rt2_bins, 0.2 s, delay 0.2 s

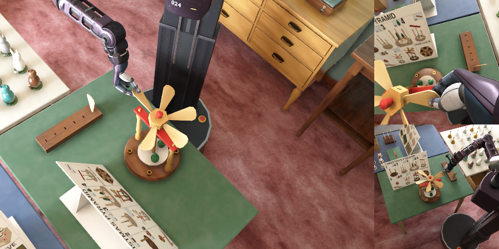R 438 -61 315, 8 84 -53, 36 -52 -77, 0, tips 12 33 105, 20 46 105, 5 45 106, -8 35 51, -18 34 46. Base. Camera 1077 161 1284, -51 -2 -86, -28 95 14

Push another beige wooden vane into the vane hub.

0 129 128 127 128 128 128 247 128 124 128 128 131 128 128 132 129 128 128 128 128 128 128 128 128 128
